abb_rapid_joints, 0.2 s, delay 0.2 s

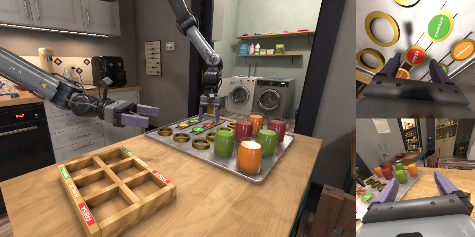R joints 3 20 -78 79 30 17 -159, 320 92 171, 66 75 -10, 75 -66 -1, 94. L joints -43 45 4 90 -42 -31 -172, 126 494 48, 0 0 -100, -75 -67 0, 76. Torso joints 724. Base. Camera 809 -109 330, -81 50 -30, 52 86 1
T_ROB_R: MoveAbsJ [2.8,19.9,-77.8,79.0,30.1,17.0,-158.6], vmax, fine, tool0;
T_ROB_R: g_MoveTo 94.0;
T_ROB_L: MoveAbsJ [-42.6,45.3,4.1,89.6,-41.6,-31.1,-172.3], vmax, fine, tool0;
T_ROB_L: g_MoveTo 76.0;
Set_torso [724.1];
Set_base [0.0,0.0,0.0];

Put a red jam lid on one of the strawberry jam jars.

T_ROB_R: MoveAbsJ [2.8,19.6,-77.7,78.8,30.4,17.1,-159.1], vmax, fine, tool0;
T_ROB_L: MoveAbsJ [-41.9,45.6,2.9,88.8,-40.9,-30.7,-172.2], vmax, fine, tool0;
